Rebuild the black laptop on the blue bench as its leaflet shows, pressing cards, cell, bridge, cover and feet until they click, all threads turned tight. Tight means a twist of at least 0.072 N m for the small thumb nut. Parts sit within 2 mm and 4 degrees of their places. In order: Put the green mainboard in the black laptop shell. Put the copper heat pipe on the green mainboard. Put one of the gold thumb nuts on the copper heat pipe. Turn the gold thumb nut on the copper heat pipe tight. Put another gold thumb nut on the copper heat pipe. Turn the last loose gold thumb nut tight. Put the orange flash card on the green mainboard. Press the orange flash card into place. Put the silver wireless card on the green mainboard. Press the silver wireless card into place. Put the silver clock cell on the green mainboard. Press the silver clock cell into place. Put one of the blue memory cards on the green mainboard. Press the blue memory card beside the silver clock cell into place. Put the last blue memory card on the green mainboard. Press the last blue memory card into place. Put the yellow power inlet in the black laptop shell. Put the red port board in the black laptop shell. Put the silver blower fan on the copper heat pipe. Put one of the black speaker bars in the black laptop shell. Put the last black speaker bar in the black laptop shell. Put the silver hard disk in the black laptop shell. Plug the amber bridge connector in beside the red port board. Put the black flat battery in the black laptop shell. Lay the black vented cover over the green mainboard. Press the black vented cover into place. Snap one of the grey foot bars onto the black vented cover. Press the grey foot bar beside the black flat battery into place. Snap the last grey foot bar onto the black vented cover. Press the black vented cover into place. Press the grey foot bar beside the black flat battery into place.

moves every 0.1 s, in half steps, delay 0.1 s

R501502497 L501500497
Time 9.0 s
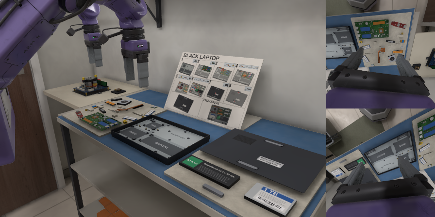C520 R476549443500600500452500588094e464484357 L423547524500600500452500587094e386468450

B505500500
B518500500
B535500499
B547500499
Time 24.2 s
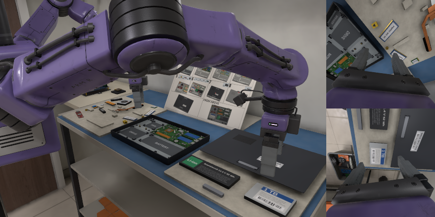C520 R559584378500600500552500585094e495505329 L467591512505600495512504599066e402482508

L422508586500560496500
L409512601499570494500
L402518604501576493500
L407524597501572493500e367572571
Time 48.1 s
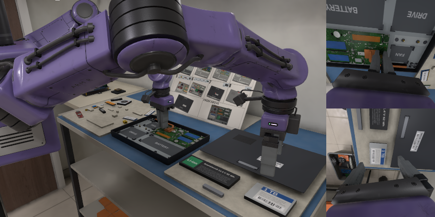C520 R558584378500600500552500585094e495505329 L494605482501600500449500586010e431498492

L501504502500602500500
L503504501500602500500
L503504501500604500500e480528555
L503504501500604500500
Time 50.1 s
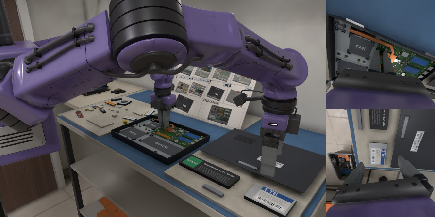C520 R558584378500600500552500585094e495505329 L495605483499600500574500432010e426520512

L503504497500598500500
L503504497500572500500
hold
hold
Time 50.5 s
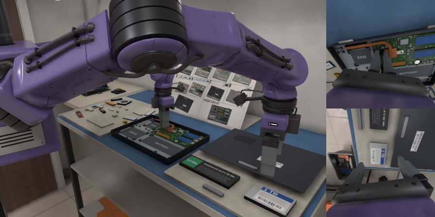C520 R558584378500600500552500585094e495505329 L495605483499600500533500406010e425523514

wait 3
L502504499500500500510
L502504499500500500506
hold
hold
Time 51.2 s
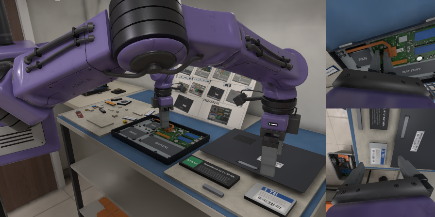C520 R558584378500600500552500585094e495505329 L495605483499600500530500405010e425523514

hold
hold
L501502497
L498504495
L496504495500476500500
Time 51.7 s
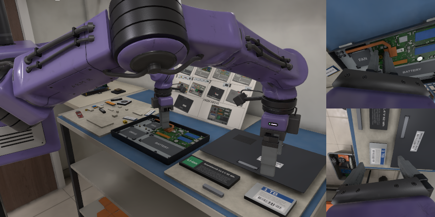C520 R558584378500600500552500585094e495505329 L495605483500600500530500405016e425523514

L497504497500432500500
L499502498500388500500e489474505
L501502497500362500500
L501502497500352500500
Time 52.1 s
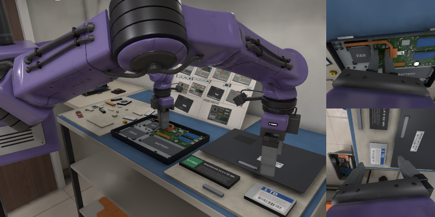C520 R558584378500600500552500585094e495505329 L494605482500600500563500422016e425520513

L504502498500350500500e496466495
L502502499500350500500
L502502499500350500500
L502502499500348500500e496458486
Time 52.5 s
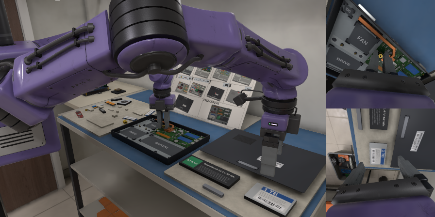C520 R559584378500600500552500585094e495505329 L494605482500600499600500493016e427513509

L502500499500348500500
L504500498500348500500
L502500499500350500500e500460476
L503502501500350500500
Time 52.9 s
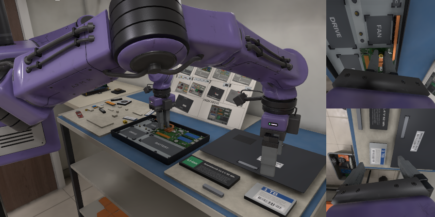C520 R558584378500600500552500585094e495505329 L494605482501600500572500569016e428506504

L503502501498348501500
L503502501498348501500e503464468
L502502499500348500500
L502502499501350502500
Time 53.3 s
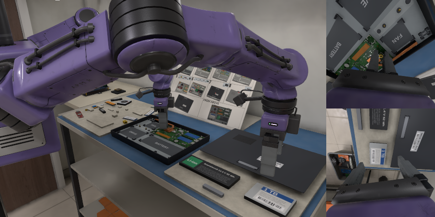C520 R558584378500600500552500585094e495505329 L495605482501600500497500600016e430501496

L502502499501350502500e504470459
L502500499500350500500
L503500501500348500500
L502500499500348500500
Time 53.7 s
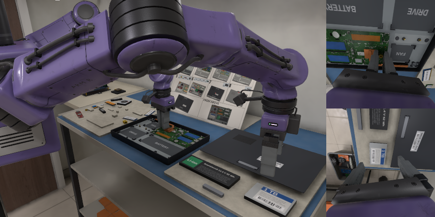C520 R559584378500600500552500585094e495505329 L494605482500600500432500573016e432497489

L502502499500348500500e505482456
L504502498500350500500
L502502499500350500500
L504502498500350500500
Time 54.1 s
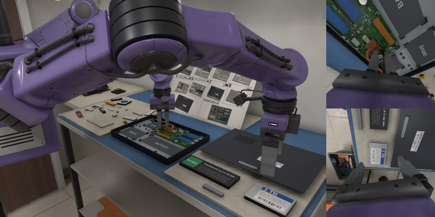C520 R559584378500600500552500585094e495505329 L494605482500600500401500488016e434494477

L502502499500350500500e504494459
L504502498500374500500
L502500499500418500500
L502502499
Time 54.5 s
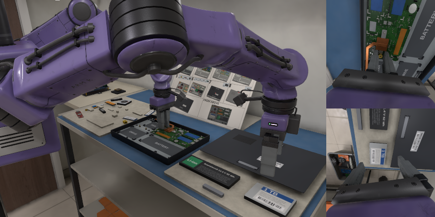C520 R558584378500600500552500585094e495505329 L494605482500600500437500422016e435494470

hold
hold
hold
L504504500501500502484
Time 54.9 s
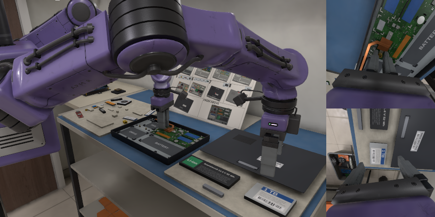C520 R558584378500600500552500585094e495505329 L494605482500600500446500416016e435494469

hold
hold
hold
L502504499500508500500
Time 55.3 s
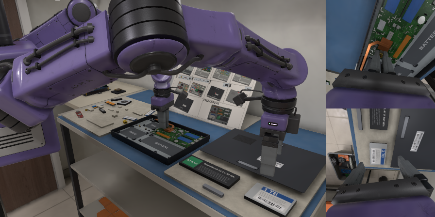C520 R558584378500600500552500585094e495505329 L494605482499600500446500416011e435494469

L502504499500546500500
L502504499500590500500
L502504499500626500500
L502504499500644500500e486500572
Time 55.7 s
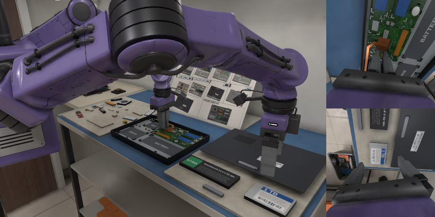C520 R558584378500600500552500585094e495505329 L494605482500600500419500441011e435494473

L502504499500650500500
L504504498500652500500
L504504498500650500500
L504504498500650500500e482516578
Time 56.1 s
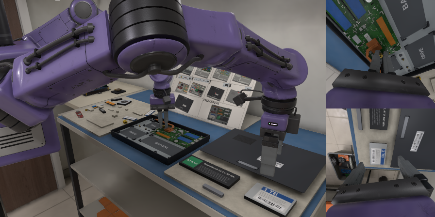C520 R558584378500600500552500585094e495505329 L494605482500600501402500520011e433495482

L504504498500650500500
L504504498498652501500
L504504498501652502500
L504504498501652502500e478532575
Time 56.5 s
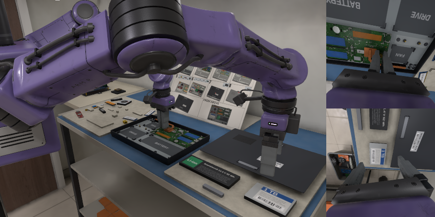C520 R558584378500600500552500585094e495505329 L494605482501600500449500586011e431498492

L504504498500650500500
L502502499500650500500
L502502499500650500500e475540568
L502502499500650500500
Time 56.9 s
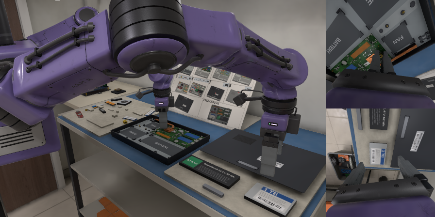C520 R559584378500600500552500585094e495505329 L494605482501600500529500596011e429503500

L502502499500652500500
L502502499500652500500e478544553
L502502499500652500500
L502502499500650500500e477546547
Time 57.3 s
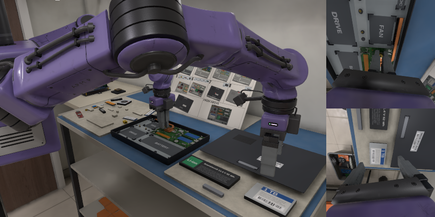C520 R559584378500600500552500585094e495505329 L494605482501600499590500543011e427510507

L502502499500650500500
L502502499500650500500e478544540
L502502499500652500500
L502502499500652500500e478544536
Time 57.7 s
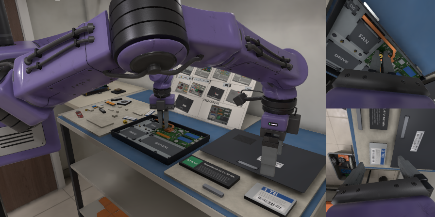C520 R559584378500600500552500585094e495505329 L494605482500600499593500462011e426517511

L502502499500652500500
L502502499500644500500
L502502499500604500500
L502502499500560500500
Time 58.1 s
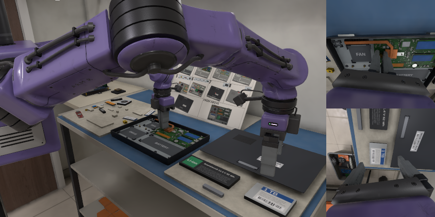C520 R559584378500600500552500585094e495505329 L495605482499600500539500408011e425522514

hold
hold
hold
hold
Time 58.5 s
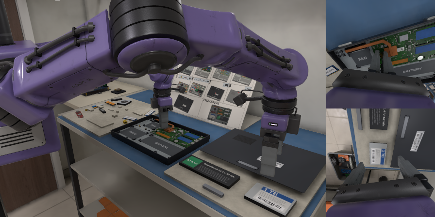C520 R559584378500600500552500585094e495505329 L495605482499600500530500404011e425523514

L501502497500500500510
L501502497500500500506
hold
hold
L502502499500474500500e485504515
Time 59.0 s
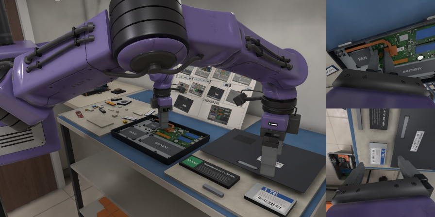C520 R558584378500600500552500585094e495505329 L494605482499600500530500404017e425523514

L504502498500430500500
L502502499500388500500
L504502498500364500500e495466498
L502502499500354500500
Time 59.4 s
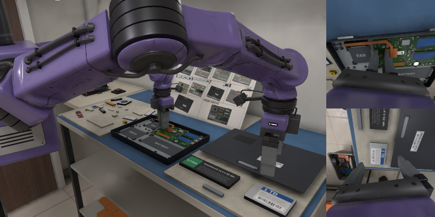C520 R558584378500600500552500585094e495505329 L495605482500600499563500422017e425520513

L503502497500350500500e494466496
L502502499501348502500
L502502499501348502500
L502502499501348502500e498460486
